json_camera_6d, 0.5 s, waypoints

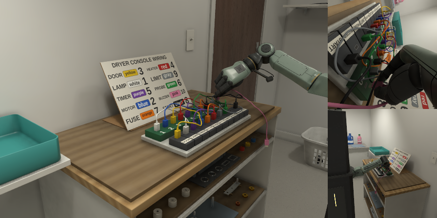R 243 -65 1183, -51 62 59, -69 12 -72, 4, tips 19 41 149, 21 72 151, 8 55 75, -14 52 66. Base. Camera 1267, 0 -95 -32
{"arm": {"position": [0.243, -0.065, 1.183], "rotation": [0.515, 0.773, -0.370, -0.689, 0.117, -0.715], "gripper": 0.004, "thumb": [0.019, 0.041, 0.149], "index": [0.021, 0.072, 0.151], "middle": [0.008, 0.055, 0.075], "ring": [-0.014, 0.052, 0.066]}, "base": [0.000, 0.000, 0.000]}

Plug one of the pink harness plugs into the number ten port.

{"arm": {"position": [0.243, -0.060, 1.183], "rotation": [0.526, 0.792, -0.311, -0.668, 0.159, -0.727], "gripper": 0.000, "thumb": [0.021, 0.057, 0.143], "index": [0.024, 0.055, 0.145], "middle": [0.008, 0.055, 0.076], "ring": [-0.014, 0.053, 0.066]}, "base": [0.000, 0.000, 0.000]}
